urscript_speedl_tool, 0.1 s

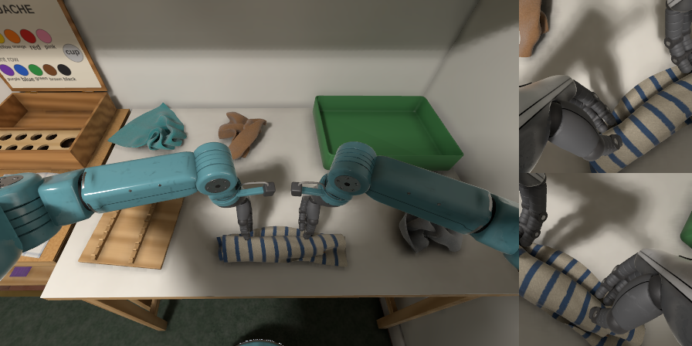R 108 536 255, -16 85 -51, -1 51 86, 14, tips 16 34 123, 21 63 124, 4 63 125. L -29 537 254, 16 85 -51, 1 -52 -86, 15, tips 15 -33 124, 21 -63 125, 4 -63 125. Base. Head 0 52. Camera 595, 0 78 62, 100 0 0

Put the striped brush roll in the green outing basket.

speedl(in_tool([0.001, 0.002, -0.016, 0.37, 0.00, 0.06]), a=5) # right
rq_move(230) # right
set_thumb([0.003, 0.037, -0.010]) # right
set_index([0.000, -0.033, 0.000]) # right
set_middle([0.000, -0.013, 0.001]) # right
speedl(in_tool([0.003, -0.009, -0.018, -0.37, 0.00, -0.06]), a=5) # left
rq_move(213) # left
set_thumb([0.000, 0.000, 0.000]) # left
set_index([0.000, 0.000, 0.000]) # left
set_middle([0.000, 0.000, 0.000]) # left
set_base([0.000, 0.000, 0.00])
set_head([0.00, 0.00])
